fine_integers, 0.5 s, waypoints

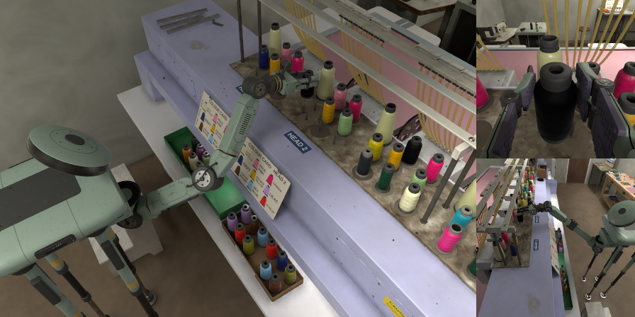R 1003 -90 611, 97 -1 -26, -1 -100 0, 47. Base. Camera 188 -1024 1561, 31 59 -75, 85 -53 -7
100343,-8997,61109,24873,-139,19129,4660,0,0,0

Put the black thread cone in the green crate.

80873,-7113,61112,25667,2220,19673,1969,-3,1,0
